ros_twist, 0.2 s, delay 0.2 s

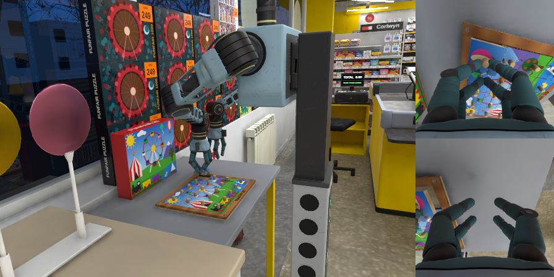R 364 -268 79, 0 0 -100, -4 -100 0, 32, tips 18 -24 131, 19 24 131, -19 24 131, -19 -24 131. L 367 -102 64, -1 5 -100, -98 -21 0, 6, tips 19 12 130, 19 -11 131, -19 -7 130, -19 4 131. Base. Camera -210 1012 518, 42 -87 -25, -90 -42 -5

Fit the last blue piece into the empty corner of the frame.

right_twist: {linear: {x: 0.000, y: 0.000, z: 0.000}, angular: {x: 0.00, y: 0.00, z: 0.00}}
right_gripper: {position: 0.032}
right_thumb: {thumb_x: 0.000, thumb_y: 0.000, thumb_z: 0.000}
right_index: {index_x: 0.000, index_y: 0.000, index_z: 0.000}
right_middle: {middle_x: 0.000, middle_y: 0.000, middle_z: 0.000}
right_ring: {ring_x: 0.000, ring_y: 0.000, ring_z: 0.000}
left_twist: {linear: {x: 0.000, y: 0.013, z: -0.057}, angular: {x: 0.01, y: 0.01, z: 0.04}}
left_gripper: {position: 0.000}
left_thumb: {thumb_x: 0.000, thumb_y: 0.000, thumb_z: 0.000}
left_index: {index_x: 0.000, index_y: 0.000, index_z: 0.000}
left_middle: {middle_x: 0.000, middle_y: 0.000, middle_z: 0.000}
left_ring: {ring_x: 0.000, ring_y: 0.000, ring_z: 0.000}
cmd_vel: {linear: {x: 0.000, y: 0.000}, angular: {z: 0.00}}
